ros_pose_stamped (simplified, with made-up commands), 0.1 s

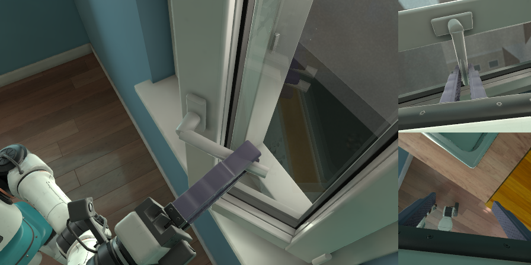R 516 -241 230, 0 0 -100, 0 -100 0, 128. L 578 409 639, 27 95 17, 1 -18 98, 16. Camera 626 236 973, -30 43 -85, 83 56 -1
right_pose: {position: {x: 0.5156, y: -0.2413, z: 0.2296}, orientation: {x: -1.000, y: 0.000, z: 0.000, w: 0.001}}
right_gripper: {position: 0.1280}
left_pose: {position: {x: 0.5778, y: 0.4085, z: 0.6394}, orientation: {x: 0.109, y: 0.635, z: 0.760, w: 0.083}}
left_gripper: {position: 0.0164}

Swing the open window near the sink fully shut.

right_pose: {position: {x: 0.5158, y: -0.2409, z: 0.2296}, orientation: {x: -1.000, y: 0.000, z: 0.000, w: 0.000}}
left_pose: {position: {x: 0.5778, y: 0.4136, z: 0.6367}, orientation: {x: 0.116, y: 0.637, z: 0.757, w: 0.091}}
left_gripper: {position: 0.0000}
